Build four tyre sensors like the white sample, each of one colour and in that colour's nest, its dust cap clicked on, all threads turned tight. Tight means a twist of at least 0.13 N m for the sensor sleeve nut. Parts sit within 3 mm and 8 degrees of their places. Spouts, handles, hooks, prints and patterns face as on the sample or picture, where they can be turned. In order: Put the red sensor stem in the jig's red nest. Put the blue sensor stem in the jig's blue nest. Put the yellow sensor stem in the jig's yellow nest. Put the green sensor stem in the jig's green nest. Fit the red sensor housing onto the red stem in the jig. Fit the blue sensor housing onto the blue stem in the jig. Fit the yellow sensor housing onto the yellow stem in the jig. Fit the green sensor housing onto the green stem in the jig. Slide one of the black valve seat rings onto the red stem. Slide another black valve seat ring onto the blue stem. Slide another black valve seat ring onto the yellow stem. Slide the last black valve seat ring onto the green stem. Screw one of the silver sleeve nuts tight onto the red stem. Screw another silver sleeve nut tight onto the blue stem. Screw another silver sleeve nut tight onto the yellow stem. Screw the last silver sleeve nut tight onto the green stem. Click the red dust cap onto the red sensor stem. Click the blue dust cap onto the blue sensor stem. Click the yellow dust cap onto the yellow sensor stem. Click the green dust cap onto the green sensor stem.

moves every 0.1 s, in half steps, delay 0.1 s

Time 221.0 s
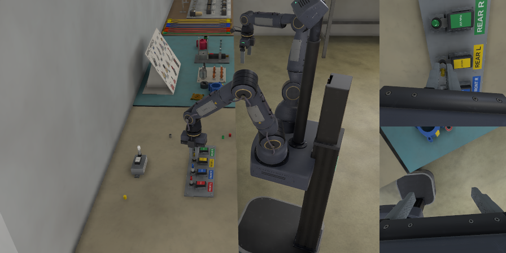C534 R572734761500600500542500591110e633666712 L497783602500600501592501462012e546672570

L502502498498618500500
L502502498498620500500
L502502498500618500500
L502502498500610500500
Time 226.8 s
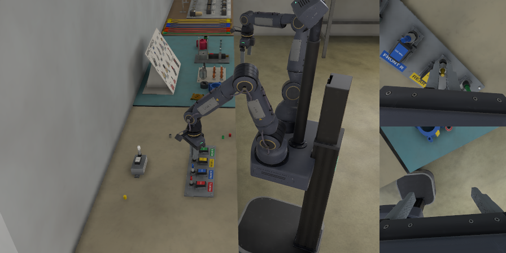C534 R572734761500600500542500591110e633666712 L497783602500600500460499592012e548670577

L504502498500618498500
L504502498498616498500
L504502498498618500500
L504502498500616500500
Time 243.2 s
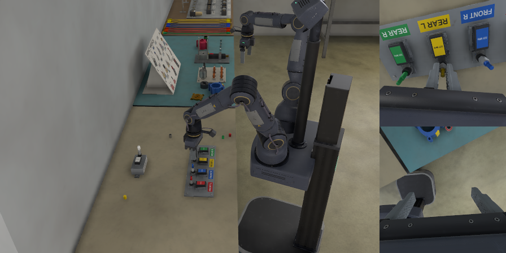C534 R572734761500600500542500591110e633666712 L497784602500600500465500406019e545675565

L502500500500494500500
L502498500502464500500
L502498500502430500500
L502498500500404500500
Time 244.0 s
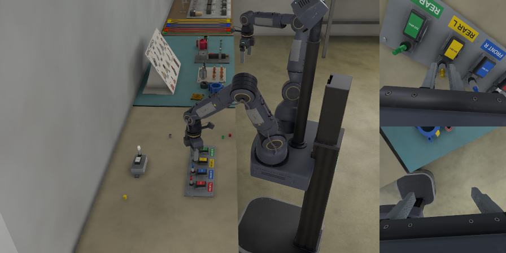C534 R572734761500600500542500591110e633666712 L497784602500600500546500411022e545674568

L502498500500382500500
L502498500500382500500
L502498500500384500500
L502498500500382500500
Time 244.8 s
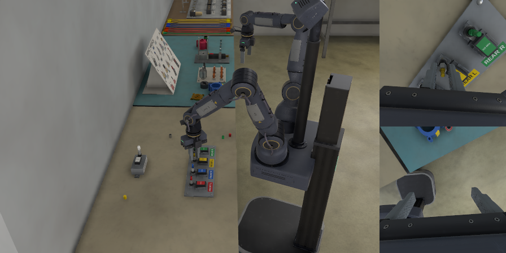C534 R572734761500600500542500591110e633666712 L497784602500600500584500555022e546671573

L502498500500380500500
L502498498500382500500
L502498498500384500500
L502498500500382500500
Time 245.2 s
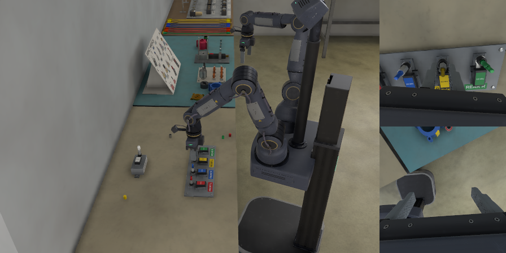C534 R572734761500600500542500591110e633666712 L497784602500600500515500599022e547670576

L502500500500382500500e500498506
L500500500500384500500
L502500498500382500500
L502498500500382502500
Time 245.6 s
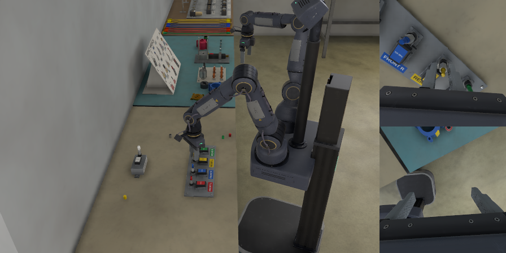C534 R572734761500600500542500591110e633666712 L497784602501600500429500570022e547670578

L502498500500384502495
L502498500500394500500
L502498498500410500500
L502498498500446500500
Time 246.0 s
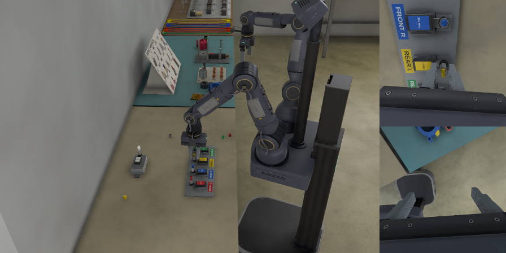C534 R572734761500600500542500591110e633666712 L497784602500600500400500508022e548669581

L502500498500478500500
hold
L500498500500500500490
hold
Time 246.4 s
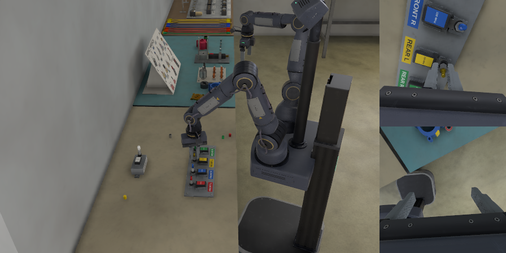C534 R572734761500600500542500591110e633666712 L497784602500600500401500483017e548669582

L502498500
hold
L502500498500506502500
L502500498500536500500
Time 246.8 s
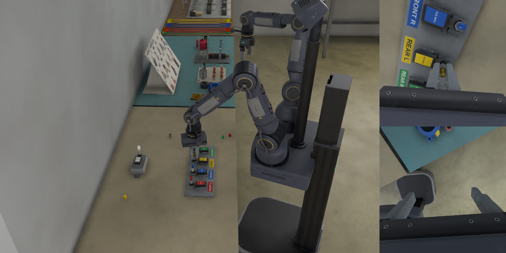C534 R572734761500600500542500591110e633666712 L497783602500600500401500483012e548669582

L502500500500570500500
L502500500500594500500
L504500500500608500500
L504500498500616498500
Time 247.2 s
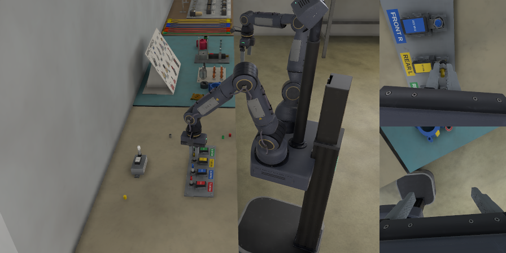C534 R572734761500600500542500591110e633666712 L497784602499600500410499544012e548669579

L504500498500618498500
L504500500500620498500
L504500500500620498500
L504500500500616498500
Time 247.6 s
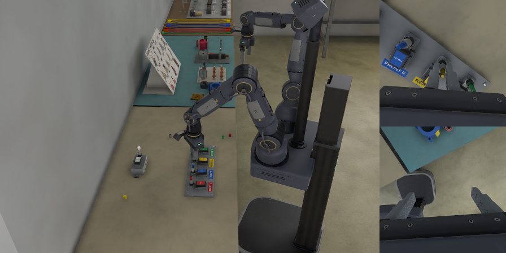C534 R572734761500600500542500591110e633666712 L497784602500600500473500596012e547670576

L504500498500616498500
L506500498500616500500
L506502498500616500500
L504502498498616498500
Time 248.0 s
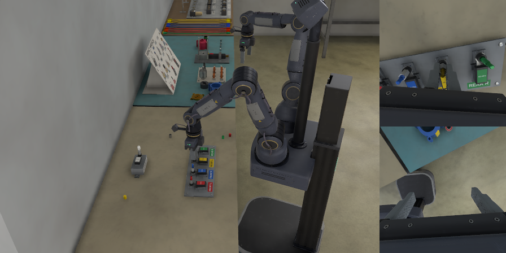C534 R572734761500600500542500591110e633666712 L497784602499600500544500590012e547671574

L504502498498616498500
L504502498498618498500
L504502498500618500500
L504502498500616498500
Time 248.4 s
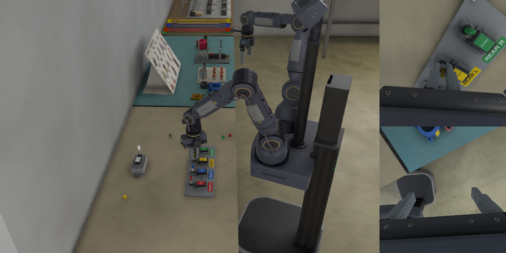C534 R572734761500600500542500591110e633666712 L497784602500600500596500527012e546672572

L504502496498618500500
L504502496498618500500
L504502496500618500500
L502502496500618500500
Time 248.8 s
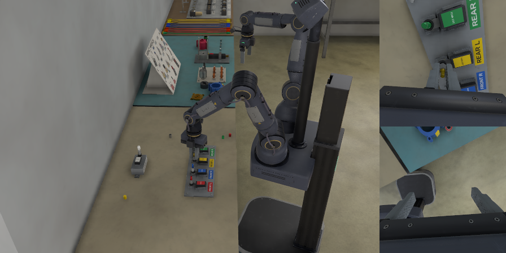C534 R572734761500600500542500591110e633666712 L497784602500600500579500438012e546673569

L502502498498618500500
L502502498498620500500e491510482
L502502498500618500500
L502502496500608500500
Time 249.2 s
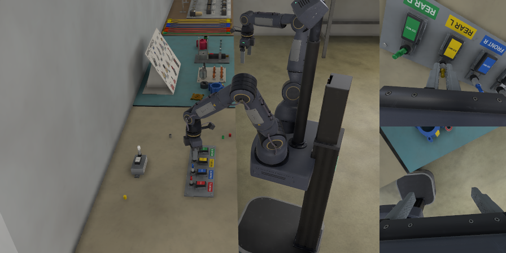C534 R572734761500600500542500591110e633666712 L497784602500600500517500401012e545674567

L502502496500590500500
L502502496500556500500
hold
L502502498498506500500
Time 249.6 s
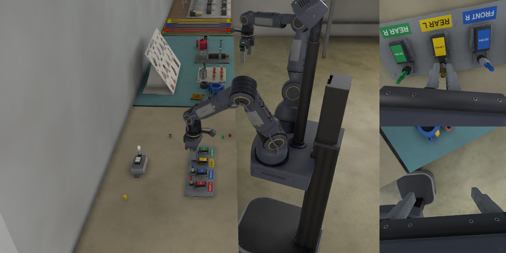C534 R572734761500600500542500591110e633666712 L497784602500600501466501406012e545675564

hold
hold
L502502496500500500510
hold
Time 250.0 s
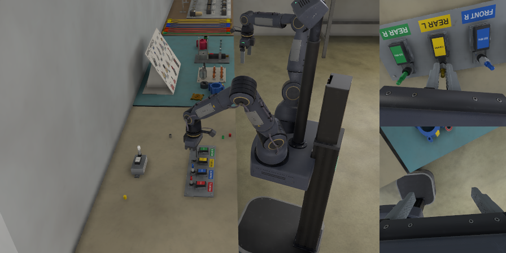C534 R572734761500600500542500591110e633666712 L497784602500600500465500406012e544675564

hold
hold
L502498500500494500500
L502498500500466500500
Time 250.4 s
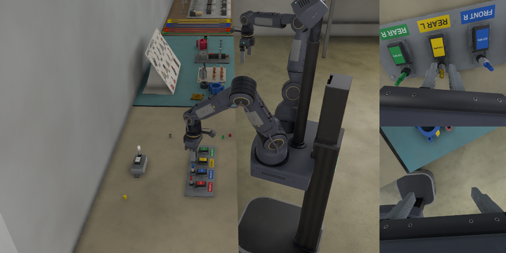C534 R572734761500600500542500591110e633666712 L497784602500600500467500406022e544675564

L502498500500432500500
L502498500500404502500
L502496500500392502495
L502496500500396500500
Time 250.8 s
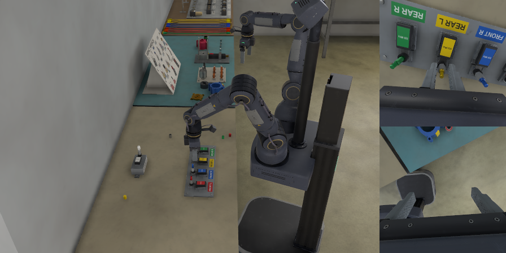C534 R572734761500600500542500591110e633666712 L497784602499600500526500403022e545674567

L502498498500410500485
L500498498500444500500
hold
L502498498500496500500
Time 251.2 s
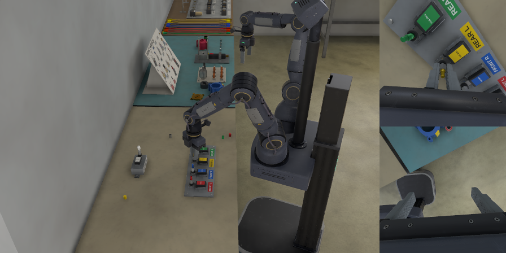C534 R572734761500600500542500591110e633666712 L497784602500600500564500423012e546673568

L502500498500506500500
L502500498500540500500
L502502498498578500500
L504502496498602500500
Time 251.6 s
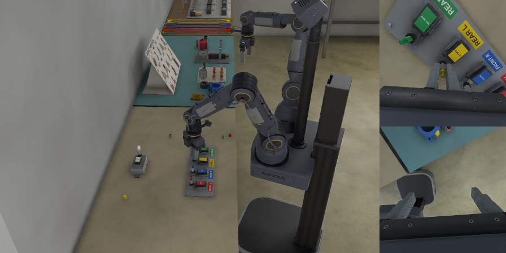C534 R572734761500600500542500591110e633666712 L497784602500600500550501414012e545673568

L504502496498598500500
L502502496500566500500
L502502496500530498500
hold
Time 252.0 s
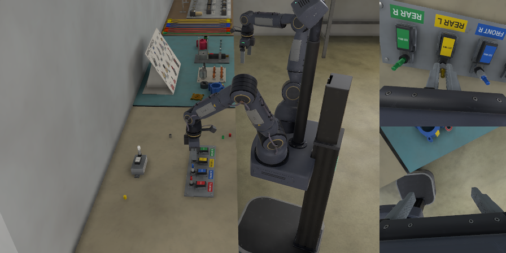C534 R572734761500600500542500591110e633666712 L497784602500600501500501400012e545674566

L504502498498506500500
hold
hold
L504502496500504500512
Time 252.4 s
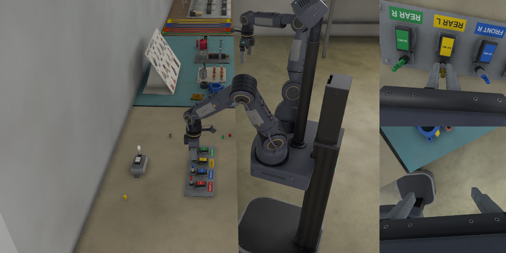C534 R572734761500600500542500591110e633666712 L497784602499600500499500400012e545674566

hold
hold
hold
hold
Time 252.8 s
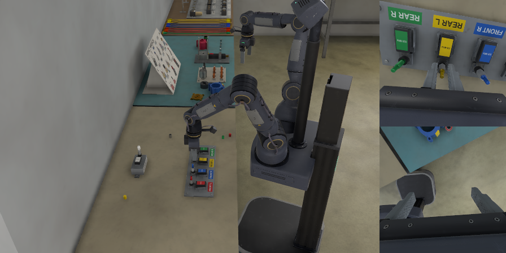C534 R572734761500600500542500591110e633666712 L497784602499600500498500400024e545674566

hold
hold
hold
L500482500
L500464502500498500505
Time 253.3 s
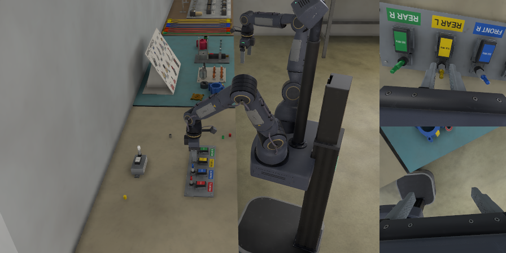C534 R572734761500600500542500591110e633666712 L497784602500600500497500400024e545674566

L498442506500482500500
L493430516500460500500
L476436539500432500500
L465460562500412500500
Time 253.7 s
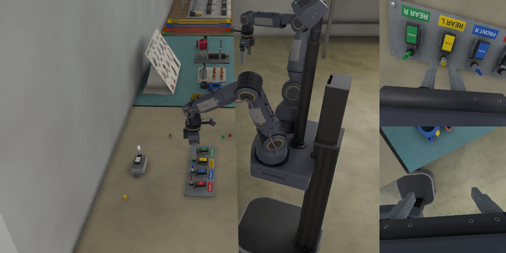C534 R572734761500600500542500591110e633666712 L496774603499600500511500401025e551671567

L456484577500400500500
L454504581500402500500
L453516583500400500500
L453520583500400500500
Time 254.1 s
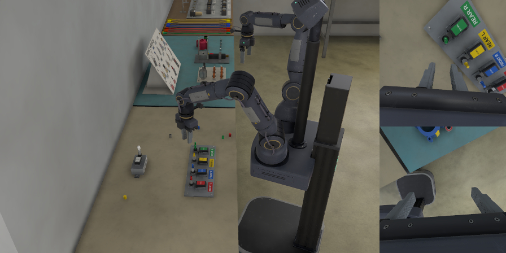C534 R572734761500600500542500591110e632666712 L488769618500600500569500428029e541674573

L454520581500400500500
L454520581502400502500
L454520581500400502500
L455522583500400500500
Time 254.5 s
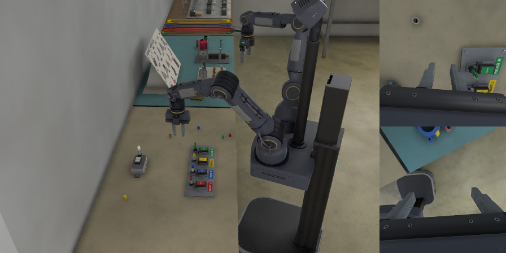C534 R572734761500600500542500591110e633666712 L478774635501600499600499491029e528680586

L456524579500398500500e458540576
L460526568502404502500
L471524552502418502500
L482518531500440502500
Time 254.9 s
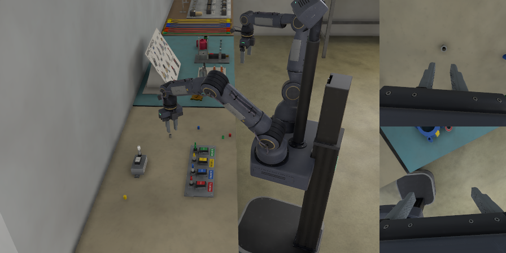C534 R572734761500600500542500591110e633666712 L469779651501600500582500557029e520688602

L493510512500468502500
hold
hold
L502498498500500500500
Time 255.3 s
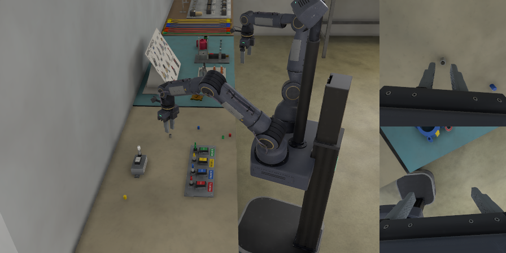C534 R572734761500600500542500591110e633666712 L466782656500600500563500578029e519690607

hold
L502500500500502500500
L502510500500512500500
L502522498500522500500
L502534496500522500500
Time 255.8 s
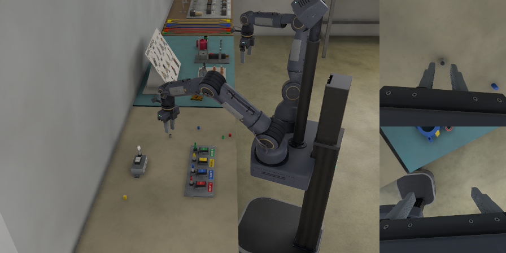C534 R572734761500600500542500591110e633666712 L466784656500600499569500573029e518691607

L502540496502514500489
L502534498502506500500
L502522498500502500500
hold
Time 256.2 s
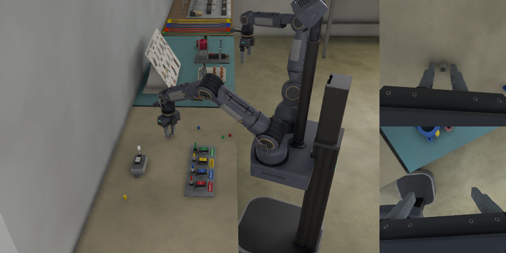C534 R572734761500600500542500591110e633666712 L466791655501600500573500568022e516694608

hold
L502498500500500500491
hold
hold
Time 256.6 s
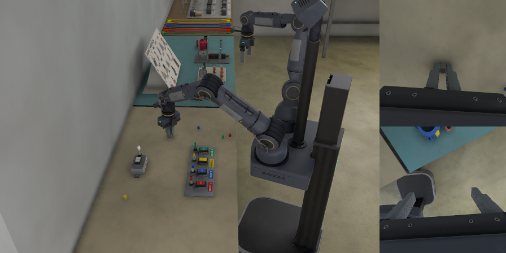C534 R572734761500600500542500591110e633666712 L466791656501600500573500568012e516694608

hold
L502500498500500500497
L502500498500500500497
L502500498500500500497
L502500498500500500497
L502500498500500500497
L502500498500500500505
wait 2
L504484494500480500500
L509470489500458500500
L517460483500430502500
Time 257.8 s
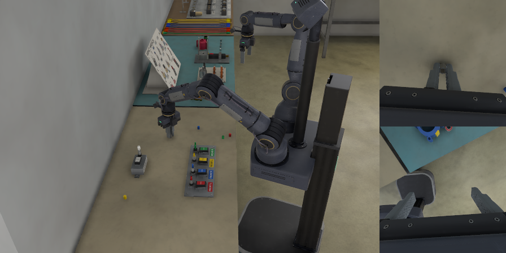C534 R572734761500600500542500591110e633666712 L467789655501600500567500575012e517692608

L527462474500412500500
L532464466502400500500
L536470462500398500500
L536474462500400500500
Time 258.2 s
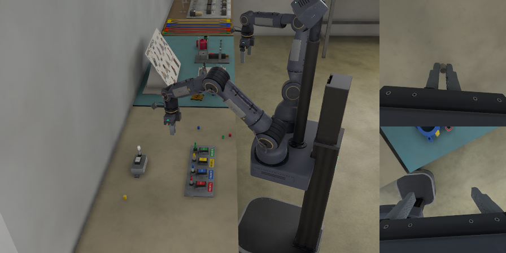C534 R572734761500600500542500591110e633666712 L471783650500600500519500598012e523685606

L538472462500398500500
L536474462500402500500
L536474462500400500500
L536474462500400498500
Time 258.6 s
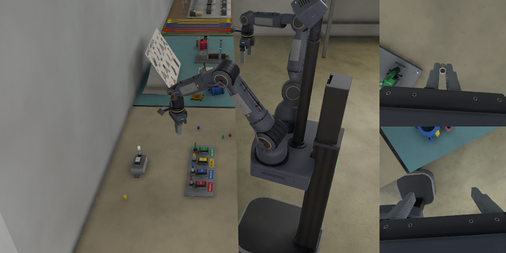C534 R572734761500600500542500591110e633666712 L479777643500600500450500586012e533677604

L538474462500400500500
L538476462500400500500
L538476460500398500500
L538478460500398500500e543480476
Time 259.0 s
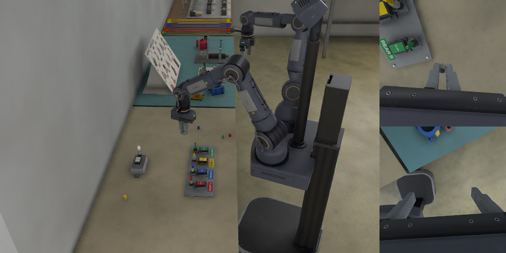C534 R572734761500600500542500591110e633666712 L486772635500600500405500533012e543671602

L538484460500400500500
L540496458500398500500
L538506460500402500500
L532514466500418500500
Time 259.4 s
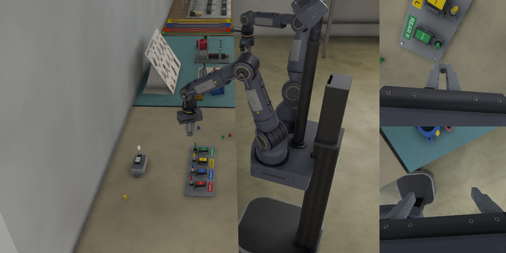C534 R572734761500600500542500591110e633666712 L495770626500600500412500453012e553666596

L523516477500440500500
L511510487500468500500
hold
L502500498
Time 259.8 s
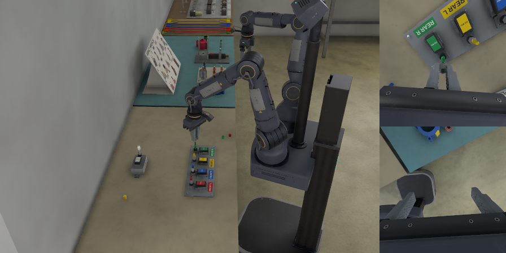C534 R572734761500600500542500591110e633666712 L498772622499600500434500425012e555665596

L502500500500500500500
hold
hold
L502504498
L504512496
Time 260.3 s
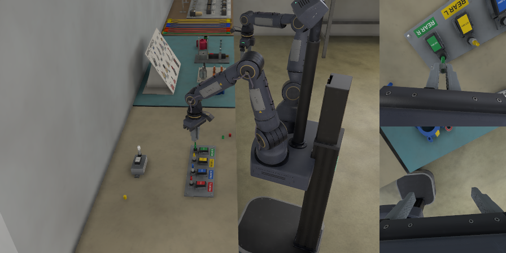C534 R572734761500600500542500591110e633666712 L498772622500600500434500425012e555665596

L504516496
L502518498
L502522498
L502526498
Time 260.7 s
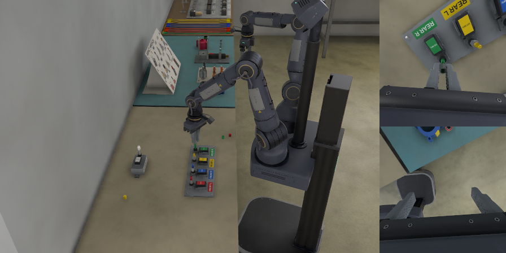C534 R572734761500600500542500591110e633666712 L499776622500600500434500425012e553666597

L502528498
L502528500
L502522500
L502514498500506500500
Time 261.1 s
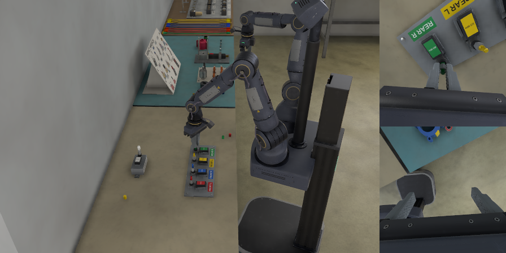C534 R572734761500600500542500591110e633666712 L499782622500600500434500425012e550667601

L500508498500532500500
L502502498500564500500
L502502498500592500500
L502502498500608500500
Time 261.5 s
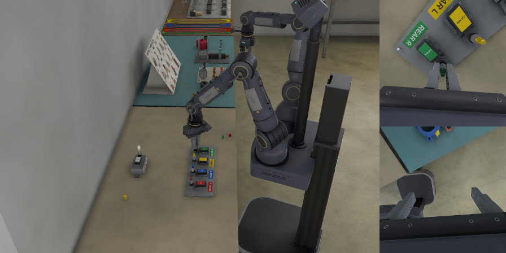C534 R572734761500600500542500591110e633666712 L499783622499600500410500456012e548668598

L502502498500616500500
L502502500500618500500
L502502500500618498500
L502502500500618498500
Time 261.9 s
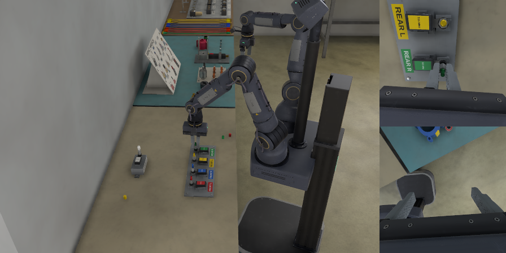C534 R572734761500600500542500591110e633666712 L499783622500600500407500536012e546669593

L504502498500618500500
L504502498500620500500
L504502498500620498500
L504502498500622498500
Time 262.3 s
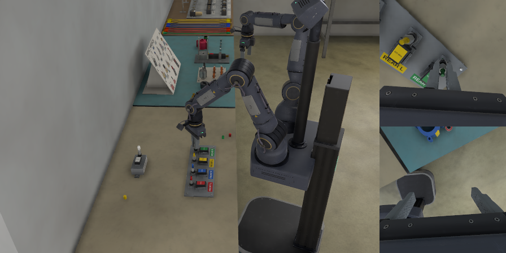C534 R572734761500600500542500591110e633666712 L499783622500600500464500593012e544670588

L504502498500620498500
L504502498500618500500
L504502498498618500500
L504502496498620500500
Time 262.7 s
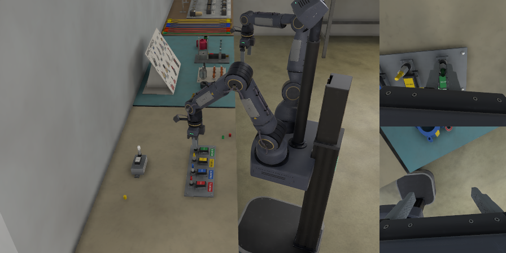C534 R572734761500600500542500591110e633666712 L499783622499600500545500589012e542671584

L504502496498620498500
L504502496498618498500
L504502498498618498500
L504502498500620500500
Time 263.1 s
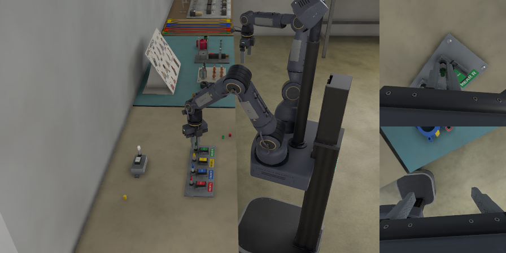C534 R572734761500600500542500591110e633666712 L499783622500600500593500536012e541672581

L504502496500618500500
L504502496500618500500
L502502498498620500500
L502502498498620500500
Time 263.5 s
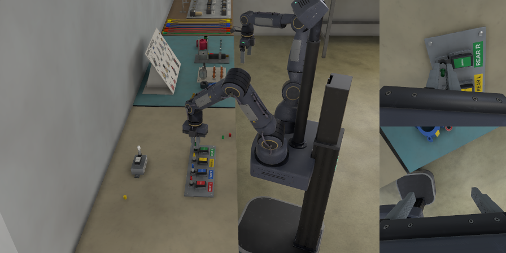C534 R572734761500600500542500591110e633666712 L499783622500600500584500445012e539674577

L502502498498618500500
L502502498500620500500
L502502498500618500500
L502502498500618500500
